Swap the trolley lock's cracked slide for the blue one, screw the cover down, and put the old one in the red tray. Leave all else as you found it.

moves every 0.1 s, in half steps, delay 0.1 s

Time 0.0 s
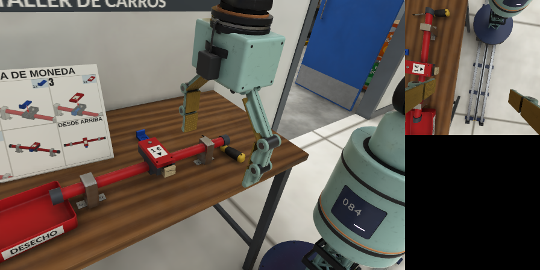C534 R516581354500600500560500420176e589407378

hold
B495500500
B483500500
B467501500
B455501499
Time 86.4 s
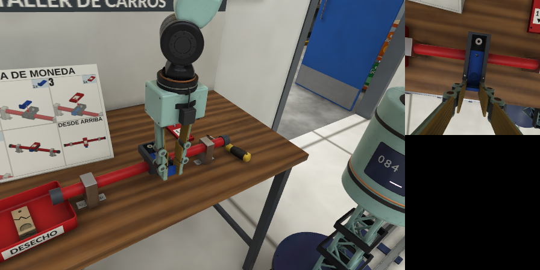C534 R493621388500600500581500558033e541429395

R500500500500500500532
hold
hold
hold
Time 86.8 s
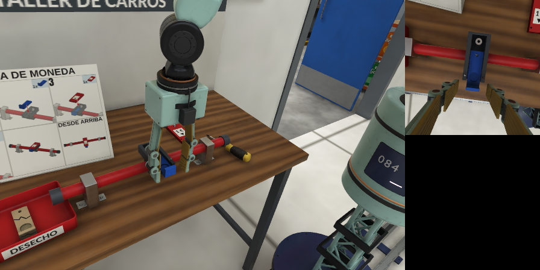C534 R493621388500600500581500558076e541429395

R500484500
R501452501
R502436531
R503448582
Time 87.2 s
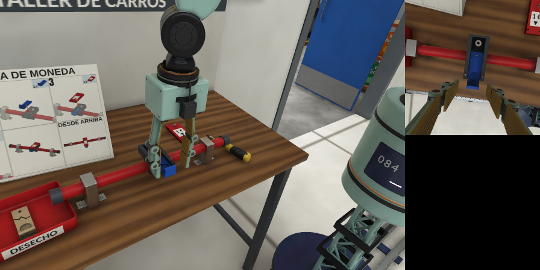C534 R493615389499600500581501558076e543426395

R503476626
R504490644
R505496646
R504500644
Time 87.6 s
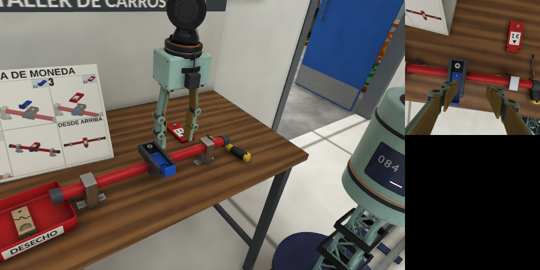C534 R493610414499600499581501558076e547420411

R505502643
R507506645
R504516644
R504532642
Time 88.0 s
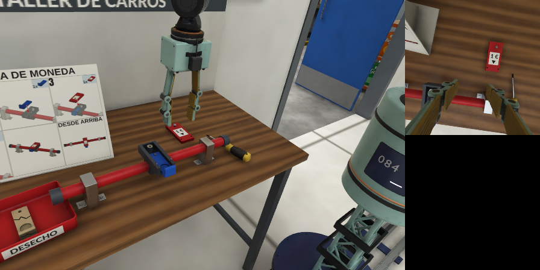C534 R494610443499600498581502558076e548421432

R505556625
R503582602
R503590571
R502580537
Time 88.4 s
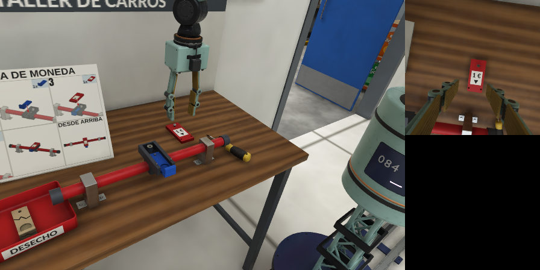C534 R495623467500600498581501558076e545430452

R501552513
R500526500
R500506500
hold
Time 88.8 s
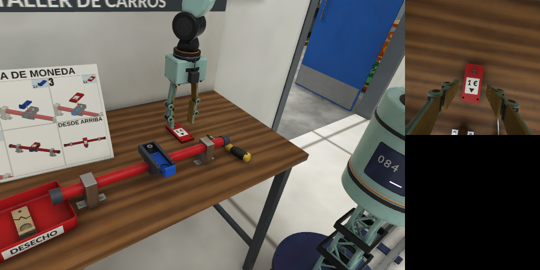C534 R495632470500600499581501558076e540439456

hold
R499522499501498499500
R497542500
R497552500
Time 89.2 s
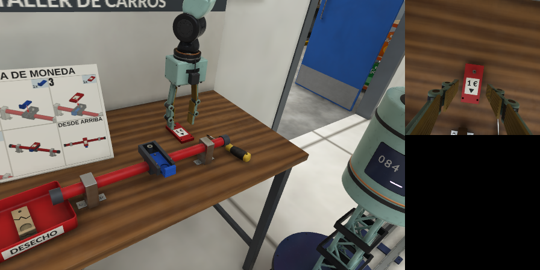C534 R495634470500600500581500559076e539440456

R499542501
R500522500
R500510500
hold
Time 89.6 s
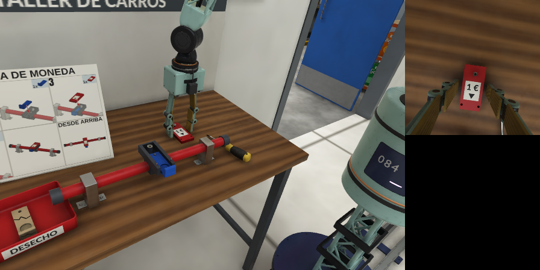C534 R495642470501600500581499559076e535447457

hold
hold
hold
hold
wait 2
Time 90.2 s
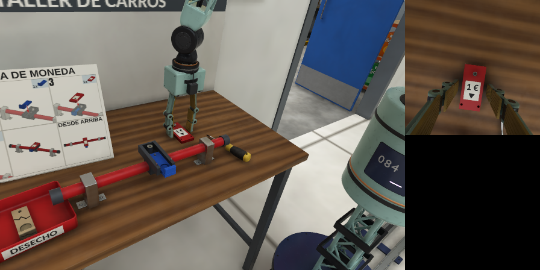C534 R495642470500600500581500559076e535447457

R500498500500500500460
R500500500500500500460
R500500500500500500460
R500500500500500500460
R500500500500500500490
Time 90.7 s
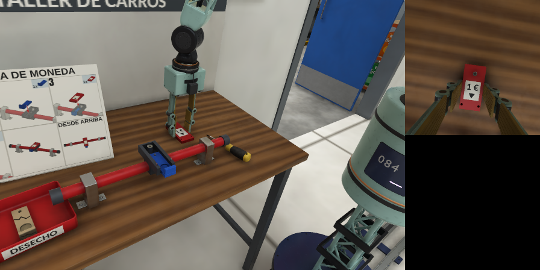C534 R495642470500600500581500559055e535447457

R500500500500500500490
R499492501500500500490
R500474500
R500448497
R499422490
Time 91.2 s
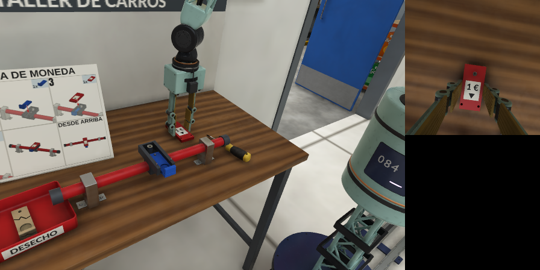C534 R495640470500600500581500559055e536445457

R494402473
R489392447
R484402419
R478422395
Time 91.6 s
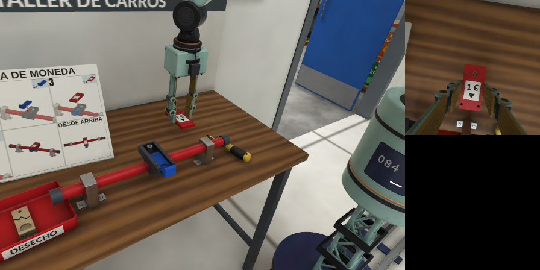C534 R494621465499600501581501559055e544430450

R474452376
R470476366
R470492363
R470500360
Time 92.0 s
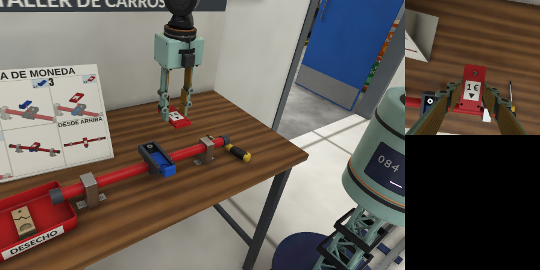C534 R489609441500600502581499559055e547422431

R472504365
R473510372
R478516395
R487528433
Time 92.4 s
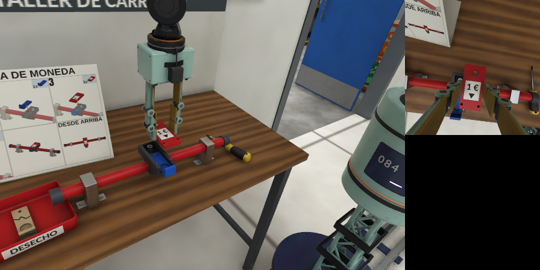C534 R483610414501600502581498559055e544424412

R494528467
hold
hold
R500500500
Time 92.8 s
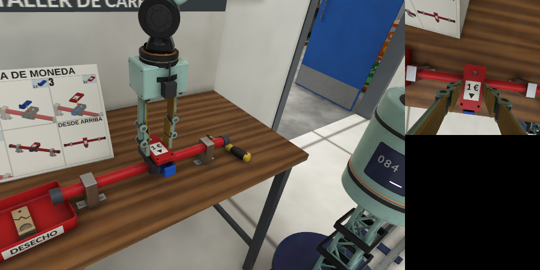C534 R481614404500600501581499559055e541428406

hold
hold
R500500500500502500500
R499502501
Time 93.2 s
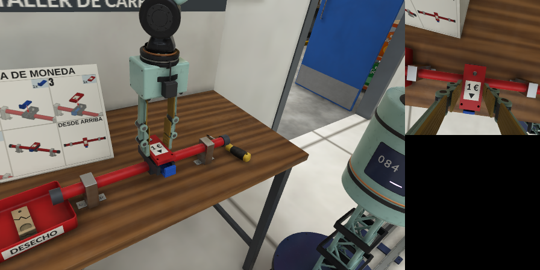C534 R481614404500600500581500559055e541428407

R499506501
R500510500
R500512500
R500510500
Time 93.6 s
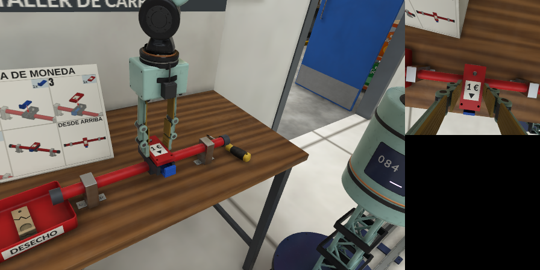C534 R481615404500600500581500558055e540429407

R501506501
hold
hold
hold
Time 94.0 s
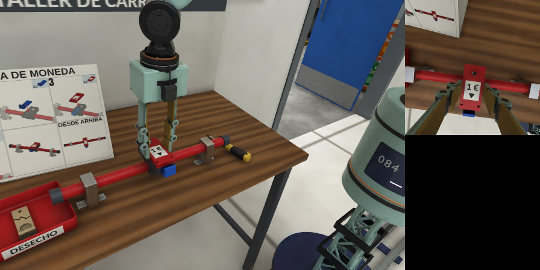C534 R481617404500600500581500558055e540430407

R500502500500500500513
hold
hold
hold
hold
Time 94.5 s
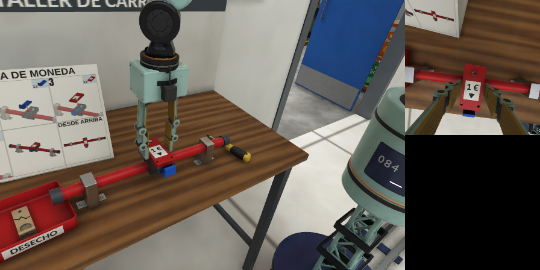C534 R481617404500600500582500558067e540430407

hold
R501484499
R506454497503500500500
R523430495513500502500
R547426492524500502500
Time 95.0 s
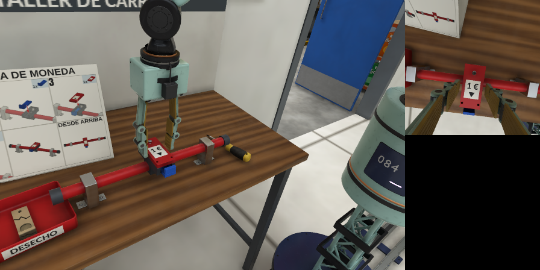C534 R481613404500600501582500558068e542427407

R561430489531502504500
R564442495535502503500
R563460506540504501500
R560478512541504500500
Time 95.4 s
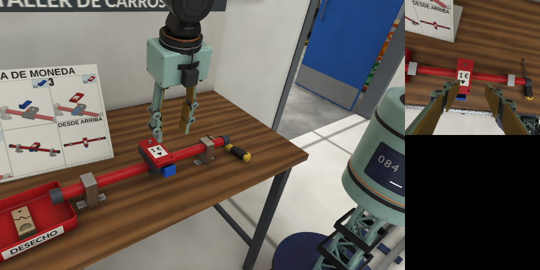C534 R492599403496598518582493557068e554414396

R565496516545504501500
R567510522547504503500
R569528521549502506500
R573542516551500507500
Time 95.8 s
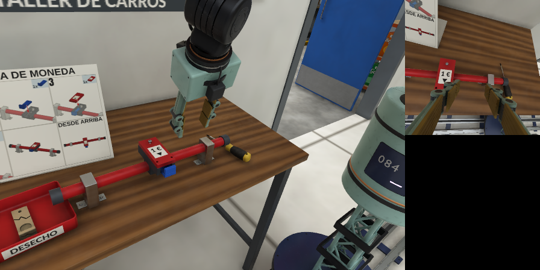C534 R506597406495590544584480550068e557414382

R579550508551496510500
R582554503549492514500
R584554498545488516500
R582550497538486517500
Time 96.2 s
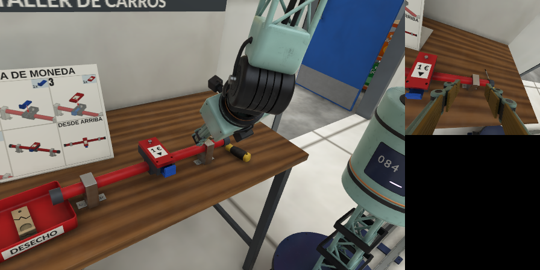C534 R521606409487571569585472545068e551430359

R579544500531484518500
R579540502528484518500
R573536508525484518500
R563530518521484519500
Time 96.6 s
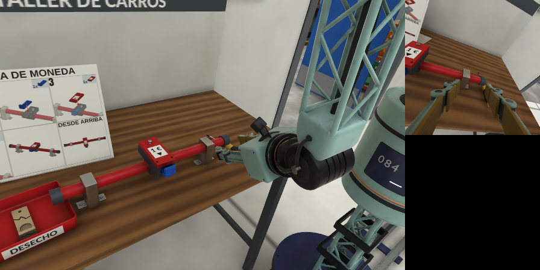C534 R538615409470551581584473548068e549455332

R556524527516484517500
R550522530515484519500
R537520537514484520500
R521518546511486520500
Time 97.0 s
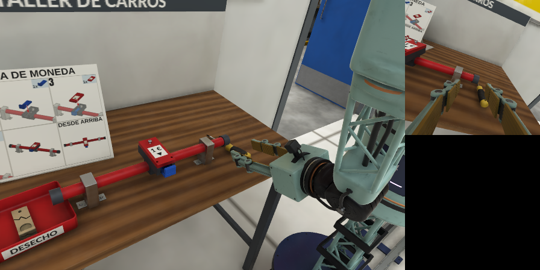C534 R549620413454536581581479555068e550483313

R514518553511488520500
R511518553509486522500
R507524557508486523500
R499530564506486521500
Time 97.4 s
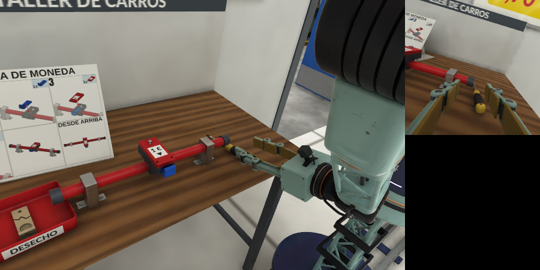C534 R553624423441523578577487562068e545512311

R494534569505486523500
R495536562504486521500
R500534555502486517500
R505526537502490511500
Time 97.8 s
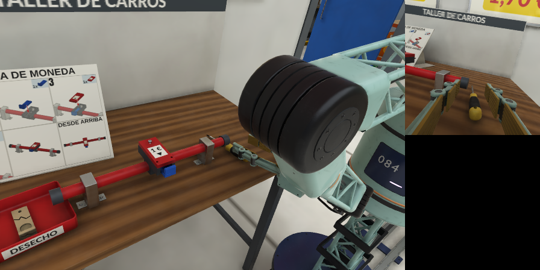C534 R552630436432512573573497568068e534542327

hold
hold
hold
R500502503
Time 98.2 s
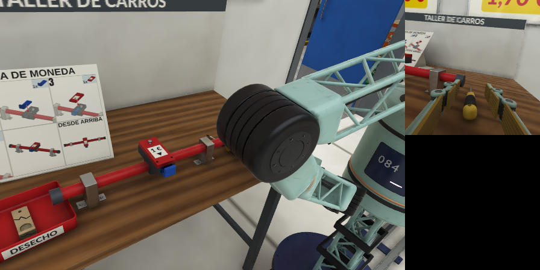C534 R553634440429508570570500571068e531555337

hold
R499506501500500500492
R494522503
R491540508499500501500
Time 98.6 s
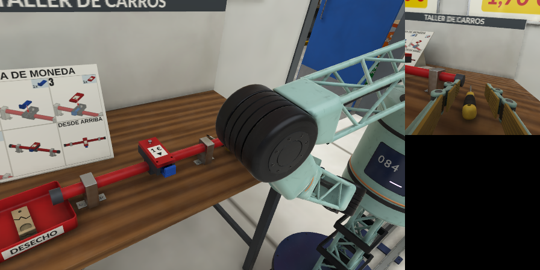C534 R553634441429508570570499571068e530555337

R493548507
R497542503
R501526499
hold
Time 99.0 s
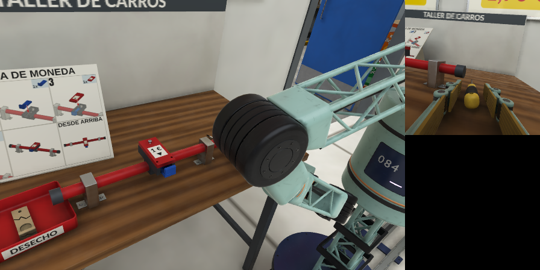C534 R551643442429507570570500571060e530562341

hold
hold
R500498500499500499460
R500498500500500500460
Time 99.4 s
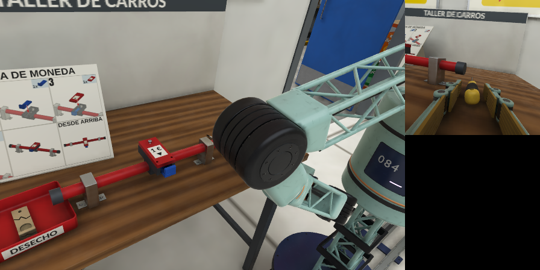C534 R552644442429508570570500571060e530563341

R500500500500500500460
R500500500500500500460
R500500500500500500460
hold
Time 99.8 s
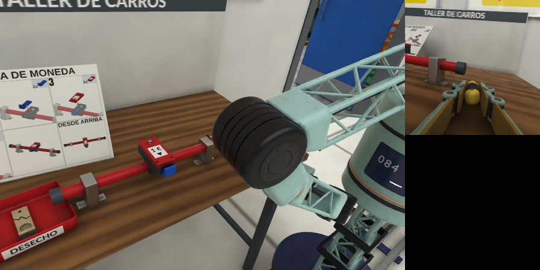C534 R552644442429508570570500571033e530562341

R503494500501500499500
R511472500503504494500
R525448501507512487500
R551430499512526478500
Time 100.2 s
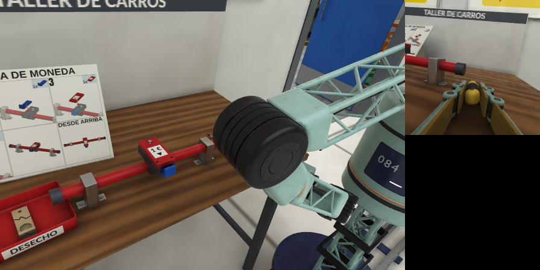C534 R552642442429509570570499571032e530561340

R571424494515536472500
R564430484514538471500
R542442474508536473500
R525448468504534477500
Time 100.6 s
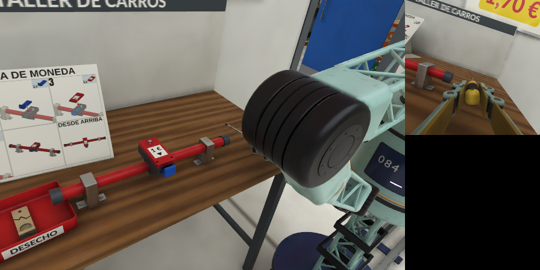C534 R564627441443514581579480558032e538539321

R512456464499530479500
R490462463494522481500
R467468462491516484500
R459468462489514486500
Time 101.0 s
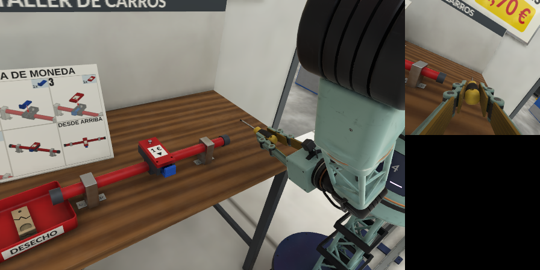C534 R567618434462521590584467543032e543505315

R457466463490512487500
R449462469489510488500
R440456471488508490500
R436454478488508490500
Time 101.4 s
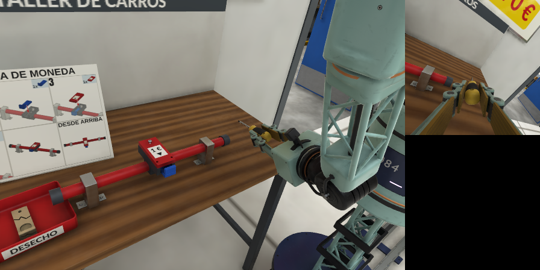C534 R558611426474531592584461537032e545475324

R433448481486506491500
R431444485483506491500
R432438489482506492500
R434436494480506491500
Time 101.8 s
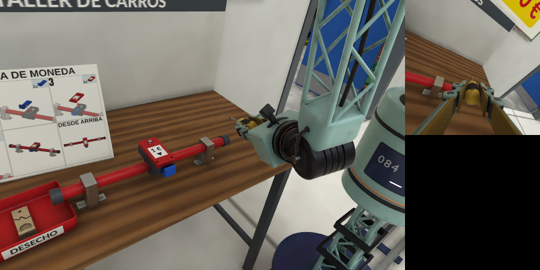C534 R544601422483542589583458536032e548448341

R435432498479504492500
R436432499476504492500
R436430499473504492500
R438430501471504492500
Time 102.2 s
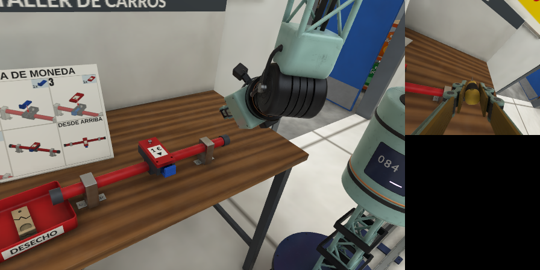C534 R531587421491557582582458538032e557423360

R435428498465502492500
R429426492458498493500
R424432486451496494500
R418442483449494498500
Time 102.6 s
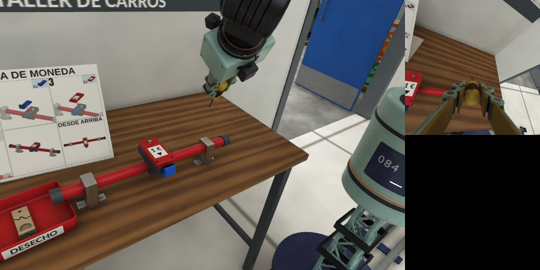C534 R517572420497575566580462546032e570403381

R413460480450494500500
R406478479453492500500
R400496481455492499500
R399518486453490497500
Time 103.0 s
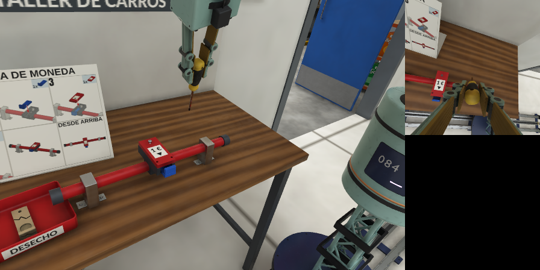C534 R500563416498593537577478560032e577394397

R399534486453490497500
R414544490460492499500
R432542492469494502500
R462540495481496504500
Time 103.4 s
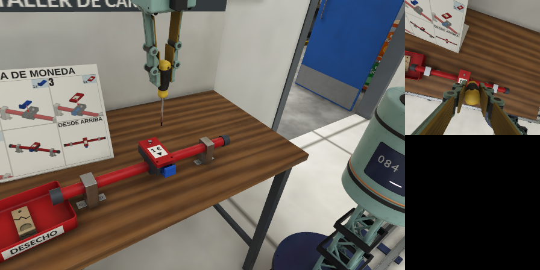C534 R480567413502600509573493568032e565402409

R484538498
R500528497497500503500
hold
hold
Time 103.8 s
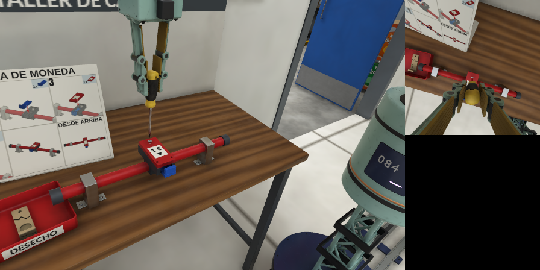C534 R474574413500600500571500570032e559408413

hold
hold
hold
hold
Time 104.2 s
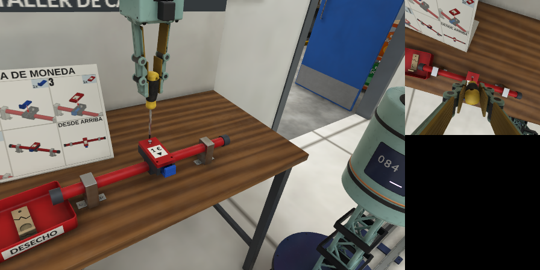C534 R475575412500600500571500570032e559407413

R500502500
hold
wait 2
R501502501
R501506501
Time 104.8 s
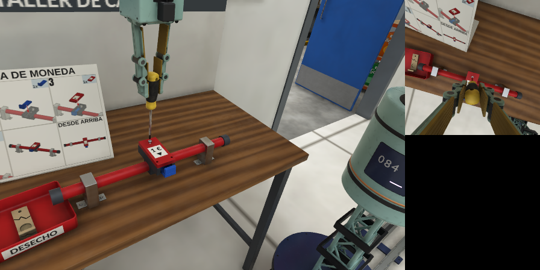C534 R475575412500600500571500570032e559408413

R501512501
R500516500500506500500
R501514499500536500500
R503508500501566501500
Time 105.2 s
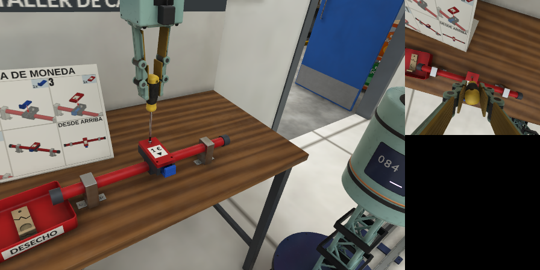C534 R475577413500600500572500569032e558409413

R503508500500584500500
R501506499500586500500
R500506500500586500500
R501506499500586500500
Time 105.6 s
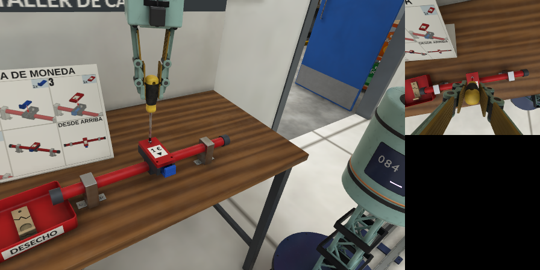C534 R475577413500600500597500523032e558408413

R501506499500586500500
R500506500499586501500
R501506499500588500500
R500506500499588501500
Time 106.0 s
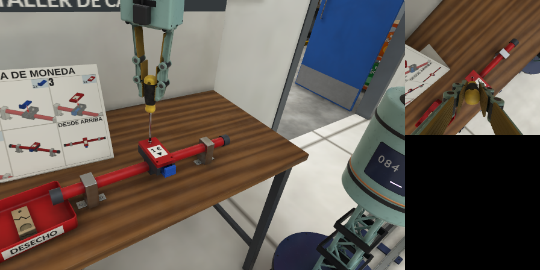C534 R475577412500600500593500462032e558408413

R500506500500586500500
R500506500500586500500
R501506499500586500500
R501506499500588500500
